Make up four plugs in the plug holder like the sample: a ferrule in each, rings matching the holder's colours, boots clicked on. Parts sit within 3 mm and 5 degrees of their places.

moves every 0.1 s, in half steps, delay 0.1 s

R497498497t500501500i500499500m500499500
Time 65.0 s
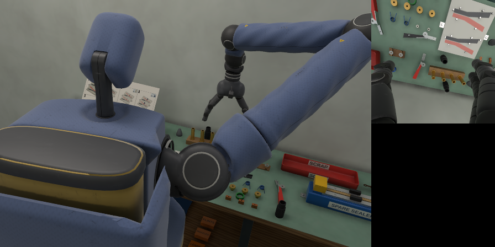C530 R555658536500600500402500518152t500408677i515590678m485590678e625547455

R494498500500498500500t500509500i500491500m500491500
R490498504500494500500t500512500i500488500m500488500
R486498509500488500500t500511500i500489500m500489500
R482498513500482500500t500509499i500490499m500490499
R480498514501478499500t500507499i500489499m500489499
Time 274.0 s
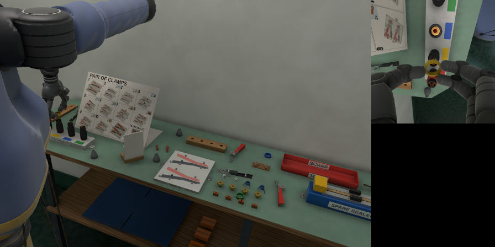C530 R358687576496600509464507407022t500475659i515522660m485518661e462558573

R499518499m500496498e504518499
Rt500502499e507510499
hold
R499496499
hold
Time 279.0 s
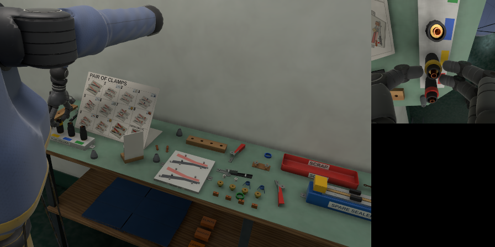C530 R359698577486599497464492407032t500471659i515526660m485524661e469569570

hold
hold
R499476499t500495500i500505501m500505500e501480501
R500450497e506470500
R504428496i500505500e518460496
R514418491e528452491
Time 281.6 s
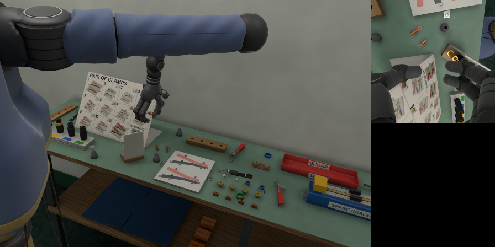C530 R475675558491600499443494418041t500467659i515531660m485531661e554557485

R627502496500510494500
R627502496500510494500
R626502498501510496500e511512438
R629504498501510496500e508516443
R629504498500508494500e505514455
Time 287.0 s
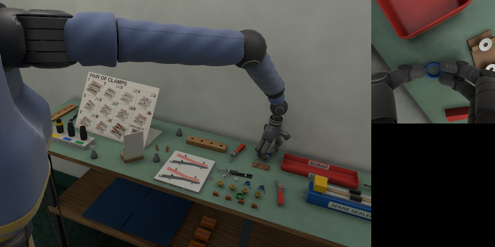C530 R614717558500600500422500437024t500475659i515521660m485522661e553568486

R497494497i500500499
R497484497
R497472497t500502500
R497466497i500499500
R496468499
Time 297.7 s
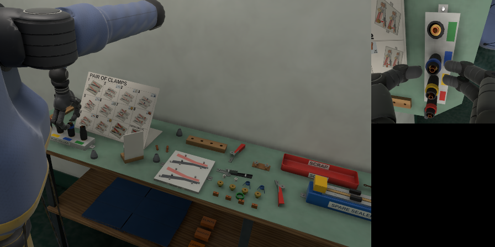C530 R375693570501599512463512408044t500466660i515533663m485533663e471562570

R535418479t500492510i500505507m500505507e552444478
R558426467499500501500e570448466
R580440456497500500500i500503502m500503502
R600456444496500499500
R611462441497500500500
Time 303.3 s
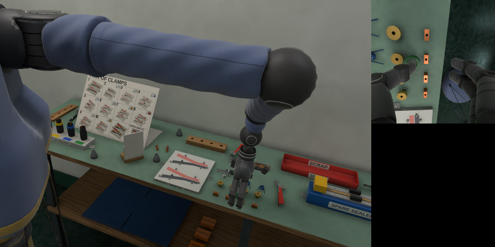C530 R566708473497600493463492407069t500453675i515545677m485545677e554556393

R499522499e503520508
hold
R497500500
R497500500
Rt500499501
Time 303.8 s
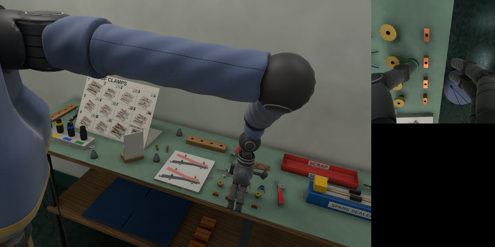C530 R566712473497600494463494407069t500453675i515545677m485545677e554558394

R500500500
R510500493
R521500487
R528500483e501506504
R530500484
R532500484
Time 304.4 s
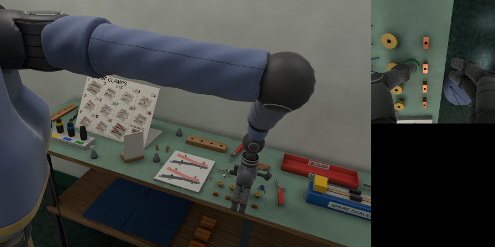C530 R570712471497600494464494407070t500453675i515545677m485545677e554558392

R532500484t500499500
R531500486
R531500486e506508511
R531500486
R534500486
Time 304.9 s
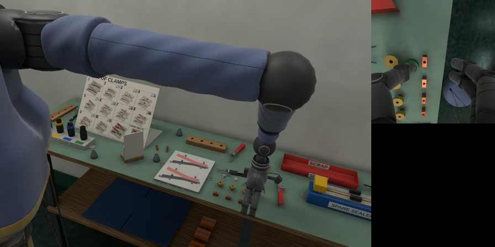C530 R578712468497600495464494407070t500453675i515545677m485545677e554557391

R532500487
R531500486
R531500486e506508514
R531500486e507510516
R527500487e506506517
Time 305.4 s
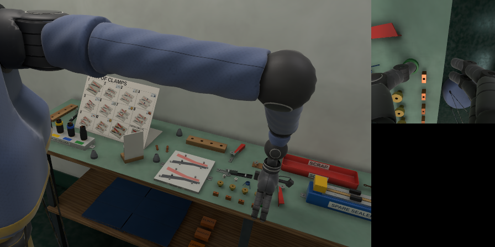C530 R587712464497600495464494407070t500453675i515545677m485545677e554557391

R521498490e510504518
R511496494e507506516
R504492499
R499486501t500501500
R496478501499500499500t500501500
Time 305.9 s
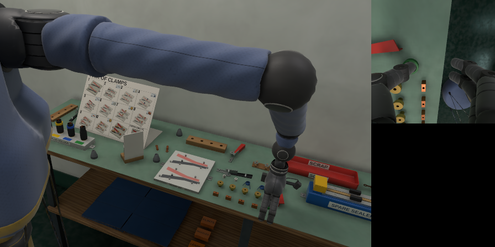C530 R593712462497600494463493407071t500452675i515545677m485545677e554557392

R497474500
R499476499
R497484500
hold
hold
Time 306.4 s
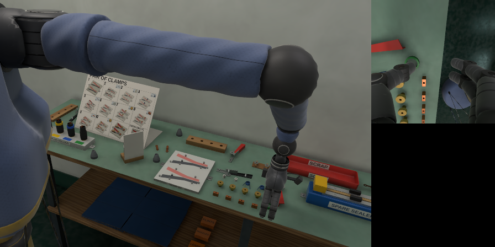C530 R592707462498600494463493407070t500453675i515545677m485545677e553554390

R501500510503500500500t500504495i500496494m500496494
R504500518506500497500t500509490i500488484m500488484e503516503
R504500521507500496500t500511484e501516501
R504500521507500496500t500510488i500491490m500491490e503516503
R504500521506500497500t500503499i500503503m500503503
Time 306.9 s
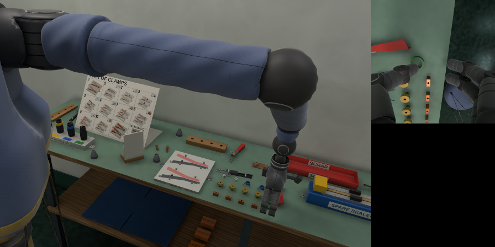C530 R593708465499600497463497407050t500461666i515534664m485534664e553555390

R506500523t500494506i500500499m500499499
R504500524503500500500t500497500i500498498m500498498
R504500524t500501495i500497496m500497496
R504500521t500506494i500498499m500498499
R504498518t500501499i500498500m500499500
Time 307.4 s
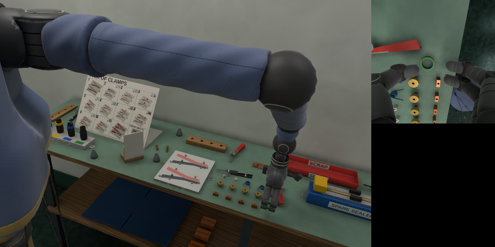C530 R595709471500600500463500407046t500463662i515532660m485531660e554557392

R503498511t500501500i500497499m500497499
Rt500498501i500499500m500499500
Rt500501499i500499499m500499499
R497496500t500502499i500501500m500501500
Rt500500499i500500499m500500499
Rt500503499i500499500m500499500
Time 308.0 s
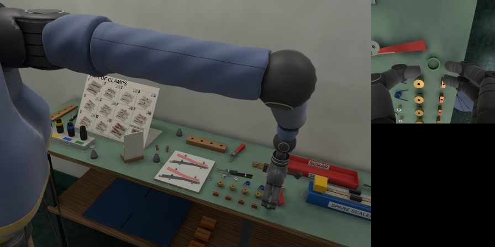C530 R596709473500600500463500407040t500467659i515529659m485529659e555557394

R497496500t500501500i500501501m500501501
Ri500501501m500501501
hold
Ri500501500m500501500
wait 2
R497518500e506520517
R497536500e509528525
R499538501e509526528
R500530500
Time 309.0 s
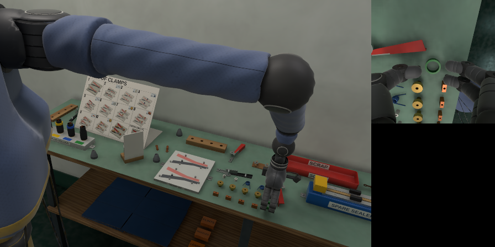C530 R596714473500600500463500407041t500467659i515531660m485531660e555559396

R499516499
hold
hold
hold
Rt500505500i500496500m500496500
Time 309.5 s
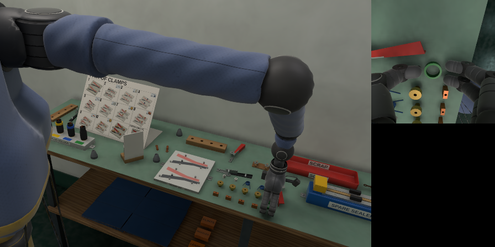C530 R596717473500600500463500407041t500467659i515531660m485531660e556561398

R497498500t500506500i500495500m500495500
Ri500495500m500495500
Rt500503500i500495500m500495500
Rt500502500i500495500m500495500
Rt500502500i500495500m500495500
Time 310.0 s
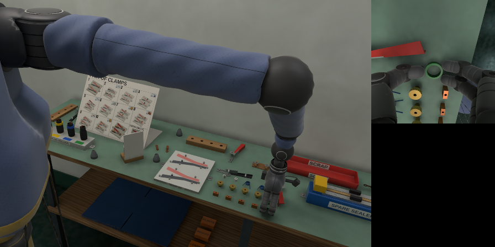C530 R596717473500600500463500407029t500473659i515525660m485525660e556561398

Rt500503500i500495500m500495500
Rt500499500i500499500m500498500
Rt500501498i500499499m500499499
Rt500502498i500498499m500498499
R499496501m500499499
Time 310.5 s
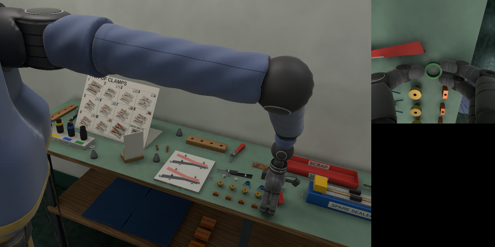C530 R596717473500600500463500407026t500473659i515522660m485522660e556561397

R499484501t500504499i500497499m500497499
R497474500
R496468499
R497470500e501496501
R499480501e501502504
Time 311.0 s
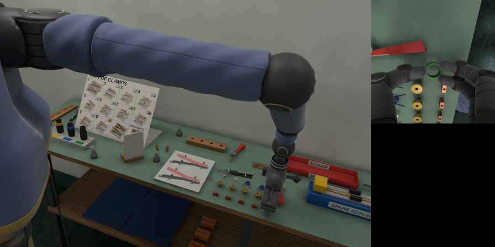C530 R596712473500600500463500407024t500475658i515521660m485522660e555559396

Re503508508
hold
hold
R492476503
R482454507
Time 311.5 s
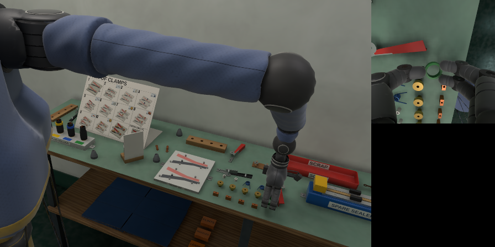C530 R596711473500600500463500407024t500475658i515521660m485522660e555559395

R459440516e496484487
R437436527m500496498
R413438537e497492497
R393444549e500496500
R383456553500500500500e504502513
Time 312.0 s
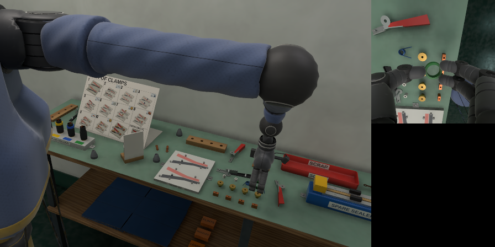C530 R581695480501600501463501407024t500475658i515521660m485522660e553553389

R382464555
R377470556499500501500e514504539
R377474556499500499500e516514547
R376474558e517514556
R376474555e519510566
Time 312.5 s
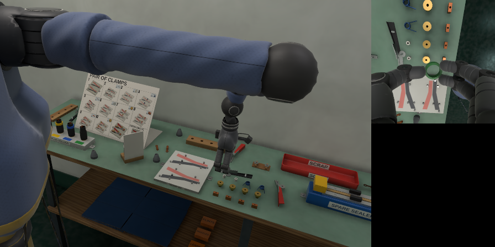C530 R549686494503600500463501407024t500475658i515521660m485522660e555553395

R377474553e520510576
R377474556500500500500e520512588
R379474555e522510600
R379476552499500499500e515514613
R377474553
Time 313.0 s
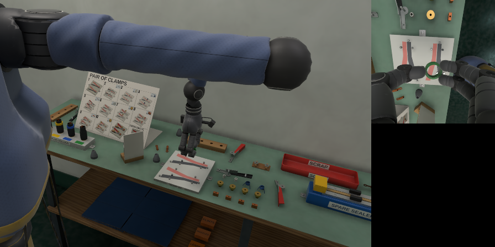C530 R517680508504600500463502407024t500475658i515521660m485522660e560556416

R377474556
R382474552499500499500
R383474550
R384476549
R387476546500500500500
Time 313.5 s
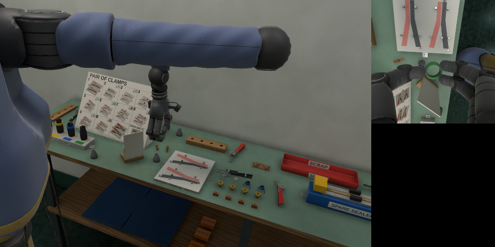C530 R485674523506600500463502407024t500475658i515521660m485522660e561558455

R396476543
R403478539499500499500e461502630
R407480537t500502500e454492626
R404478540500500497500t500501500e446482629
R401478540
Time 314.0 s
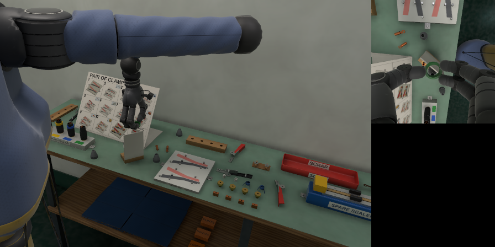C530 R459669534507600500463502407024t500475659i515521660m485522660e550559494

R397478542
R396478543500500500500
R393478546
R389482548501500499500e399460614
R386488548m500497499e392464607
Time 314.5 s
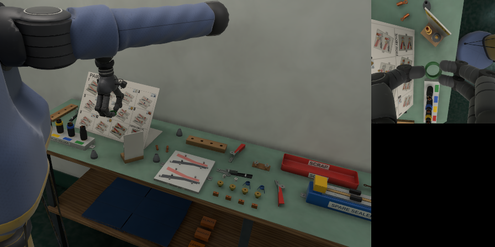C530 R431664547508600500463503407024t500474659i515521660m485521660e528555529

R383496550501500499500e393486597
R384510549500500500500e389498587
R397532542500500500500t500502499e389478576
R413548535t500503499e393456563
R434564527e404462549
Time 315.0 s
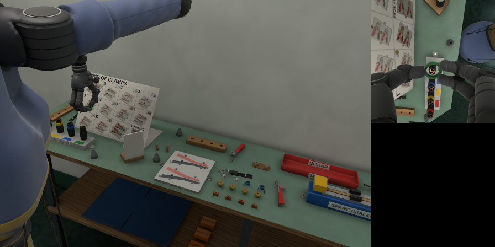C530 R401668560511599499463503407024t500474659i515521660m485521660e496548557

R452576520501500501500e435508534
R473580510m500496498e466544520
R490574501
R499554499
R499536499
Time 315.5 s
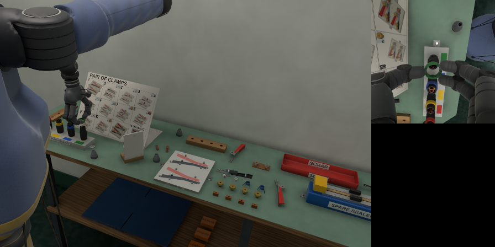C530 R392687564511599499463503407024t500474659i515521660m485521660e478550567

hold
R497502497
hold
R500498497
Rt500502499m500497498
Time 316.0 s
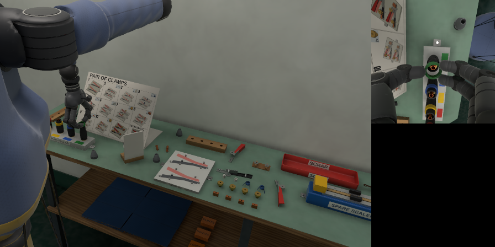C530 R392691564510600500463504407024t500474659i515521660m485521660e477553567

hold
R500498494
Rm500497499
R500498494
hold
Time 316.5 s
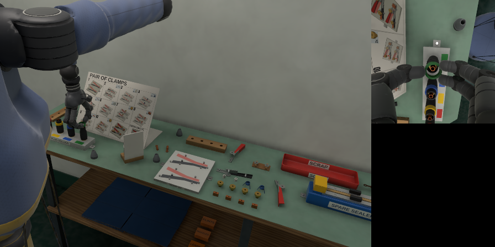C530 R392691564510600500463503407024t500474659i515521660m485521660e478553567

hold
R499498499
R499502499501500499500
R499508499503500497500
R499508499
R499504499
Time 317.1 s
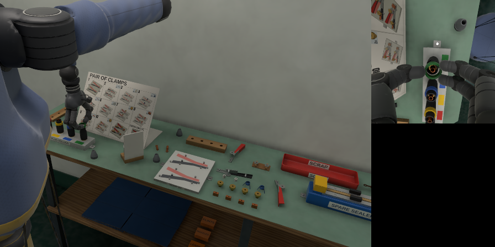C530 R392692564511599501463505407024t500474659i515521660m485521660e477554568

R500500500
R499500501
R499500501497500500500
R499502499496500501500
R499502499492500503500
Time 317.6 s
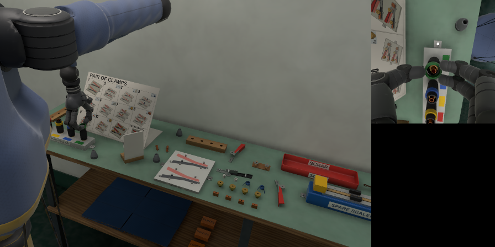C530 R392693564511599499463504407024t500474659i515521660m485521660e477555568

R499502499486500506500
hold
hold
hold
R497496497500500500500
hold
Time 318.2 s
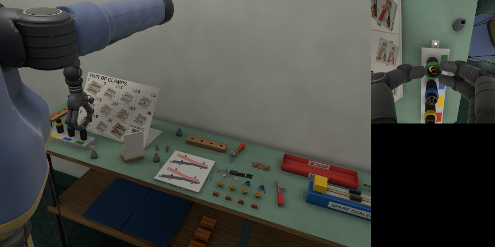C530 R392694564508599493463496407024t500474659i515521660m485521660e479556566

R499502499497500503500
R500514500490500507500
R501520499490500507500e520514494
R500516497
R496508499
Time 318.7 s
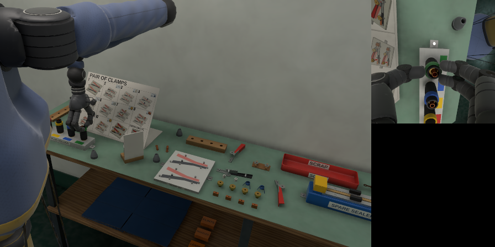C530 R393698564504599487463490408024t500474659i515521660m485521660e482558565

R497504497
hold
hold
Rt500501500i500499500m500498499
Rm500499500
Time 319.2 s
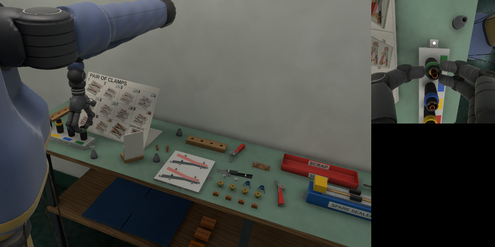C530 R392699564504599487463490408024t500474659i515521660m485521660e482559565

Rt500499500i500501500m500501500
R499498499t500498500i500502500m500502500
Rt500496500i500504500m500504500
Rt500496500i500504500m500504500
Rt500498500i500504500m500504500
Rt500501500i500503500
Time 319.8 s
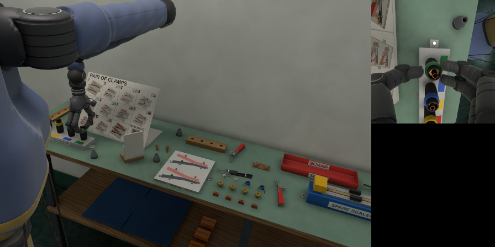C530 R392699564504599487463490408032t500470659i515524660m485525660e482559565

Rt500501500
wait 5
R497496497
hold
hold
hold
R499478499t500493501i500508501m500508501
R499458499t500491503i500510503m500510503
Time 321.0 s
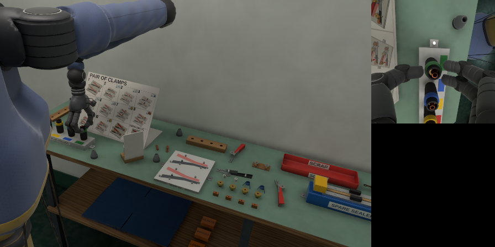C530 R392698564504599487463490408033t500471659i515527660m485527660e481559565

R497450497
R496454496m500504502
R499470499
hold
hold
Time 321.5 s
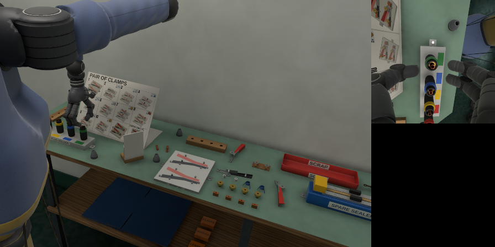C530 R392688564504599488463490408052t500462662i515536663m485536663e484553564

R497498497
hold
hold
Rt500497502i500502502m500502502
Rt500487510i500514510m500514510
Rt500467517i500534516m500534516
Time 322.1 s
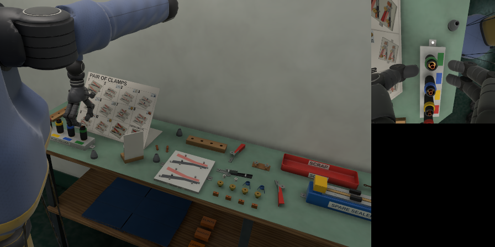C530 R392688564504599487463490408055t500461663i515538665m485538664e484553564

Rt500457513i500543513m500543513
Rt500465506i500538505m500538505
Rt500478499
Rt500489498i500510499m500510499
Ri500503499m500503499
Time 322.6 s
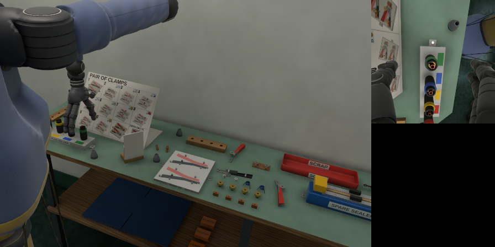C530 R392688564504599487463490408152t500412678i515589679m485589679e484553564

hold
R500496497t500508500i500492500m500492500
R499492496t500512500i500488500m500488500
R501488493t500511500i500489500m500489500
R504490490t500508499i500490499m500490499
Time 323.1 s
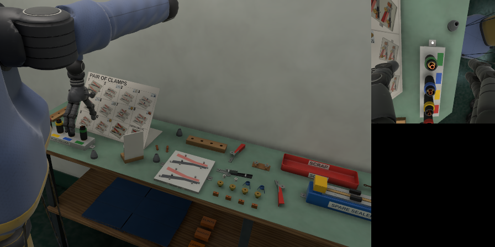C530 R392688564504599487463490408140t500418677i515581679m485581679e484553564

R506492489t500506499i500490499m500489499
R506494486501500501500t500506500i500489500m500489500
R508496483t500506500i500488500m500488500
R511498480503500500500t500507500i500488500m500487500e517496491
R514500477503500500500t500508500i500488500m500488500
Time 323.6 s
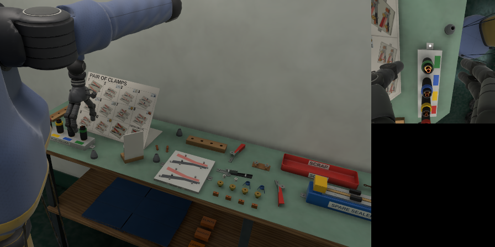C530 R395687561503599488463490408114t500428677i515564678m485564678e487553563

R515500473503500500500t500508500i500488500m500488500
R517502472504500501500t500508500i500488500m500488500
R520504469504500501500t500509500i500488500m500488500
R521506467504500501500t500509500i500488500m500488500
R521508464506500503500t500510500i500488500m500488500
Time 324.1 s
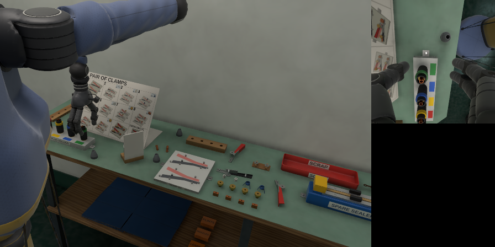C530 R400688554502600492463493407083t500440677i515547678m485546678e493553559

R521510464507500501500t500510500i500488500m500488500
R521508464506500500500t500511500i500489500m500489500
R518508467504500501500t500512500i500495500m500495500e528508483
R517508472504500501500t500512500i500495500m500496500
R515508473t500512500
